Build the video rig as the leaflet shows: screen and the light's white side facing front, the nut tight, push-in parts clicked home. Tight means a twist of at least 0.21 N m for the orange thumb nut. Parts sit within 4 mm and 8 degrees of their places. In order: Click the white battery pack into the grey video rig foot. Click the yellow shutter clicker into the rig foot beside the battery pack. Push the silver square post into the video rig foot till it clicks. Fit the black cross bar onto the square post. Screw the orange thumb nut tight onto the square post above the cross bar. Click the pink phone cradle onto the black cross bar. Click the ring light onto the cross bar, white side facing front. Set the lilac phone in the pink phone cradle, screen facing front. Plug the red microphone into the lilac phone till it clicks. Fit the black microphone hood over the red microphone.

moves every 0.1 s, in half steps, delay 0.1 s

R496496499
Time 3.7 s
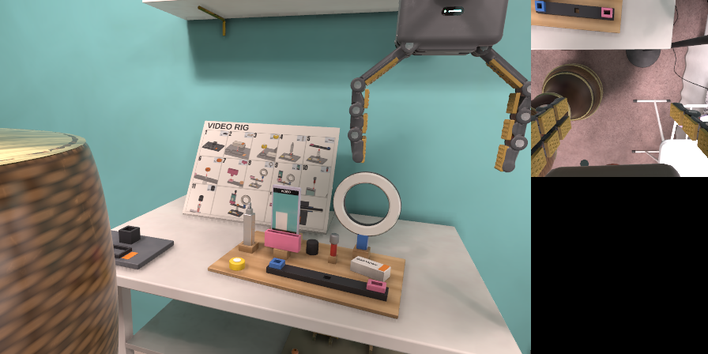C513 R542519346499600500596501471132e472374332

R498502499
R498514499e504520501
R499532497e504538501
R495548496e504552501
R496554499e508554502
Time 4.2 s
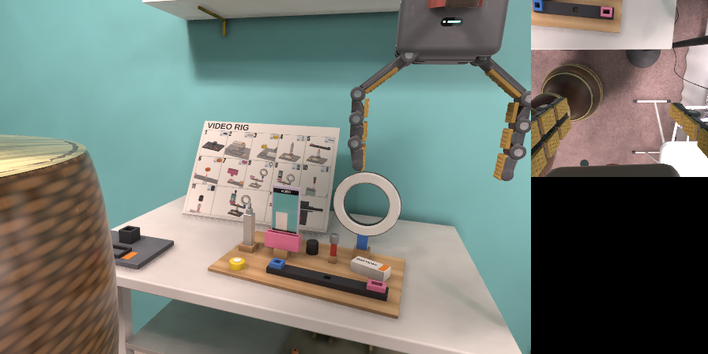C513 R542525346499600500596501471132e472380332

R496550499e508552502
R498544499e506548502
R499540497e504546501
R496536499e502544501
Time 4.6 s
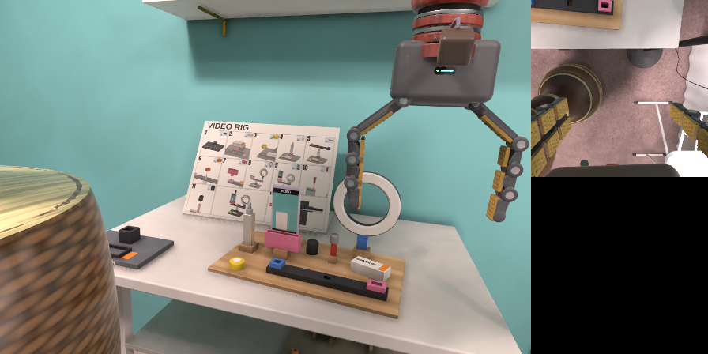C513 R542534346499600500596501471132e473389332

R496524499e496538499
hold
hold
hold
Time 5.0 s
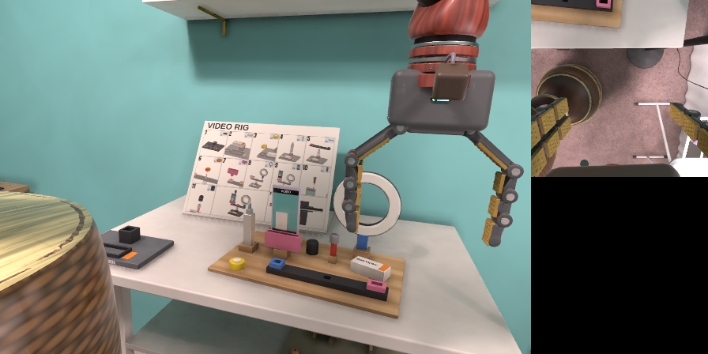C513 R542539346499600500596501471132e471394332

hold
hold
R499506525500488500460
R499514552500476500460
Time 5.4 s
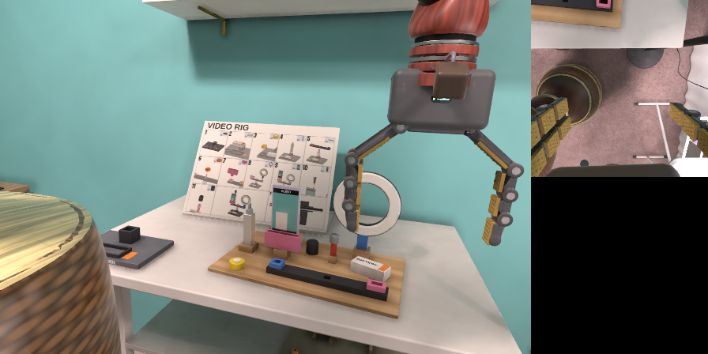C513 R542539348499600500596501474132e472394333

R500524575501466498460
R500528580501462498500
R502530580501460498460
R503530578503460499460
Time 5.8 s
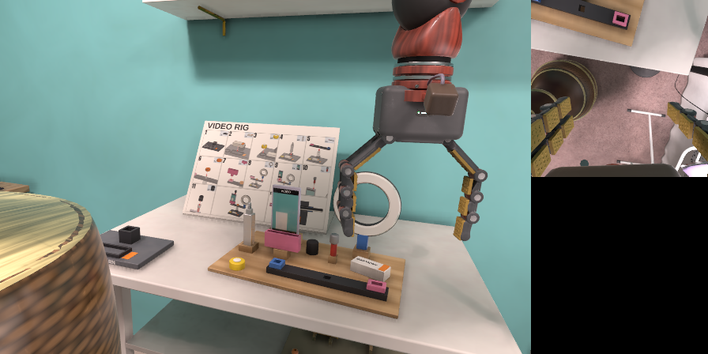C513 R543544361499600499600501495119e476398341

R505530579503462499460
R507528580503462499460
R508528582503462499460
R511526581503460499460
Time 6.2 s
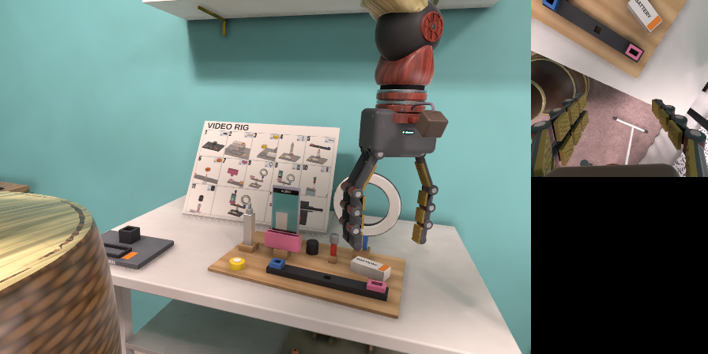C513 R544551378500600499597500522083e481404350

R513526579502462501500
R516526578501462498500
R516532578503462499500
R514536576503460499500
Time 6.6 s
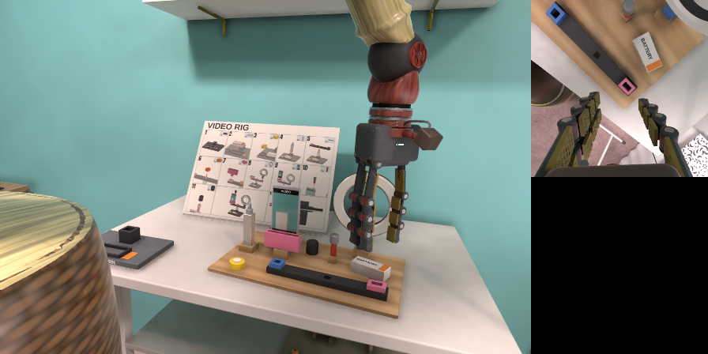C513 R547557394500600499588501548047e485412360

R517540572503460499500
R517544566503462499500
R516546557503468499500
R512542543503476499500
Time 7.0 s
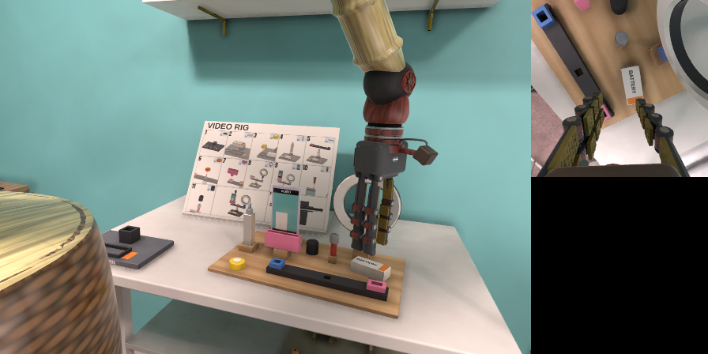C513 R551567410499600500570501571047e490422369

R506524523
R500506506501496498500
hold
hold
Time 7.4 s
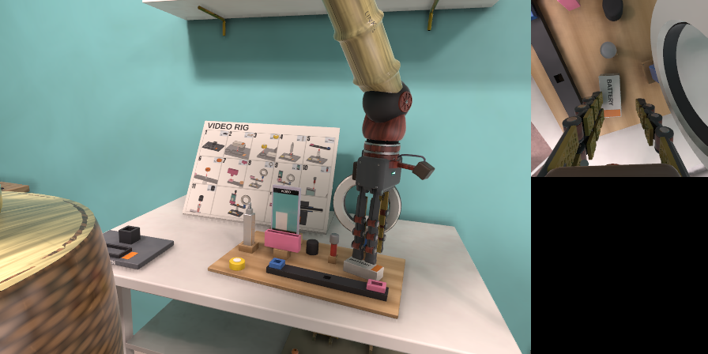C513 R552571413500600500566500575047e492425372

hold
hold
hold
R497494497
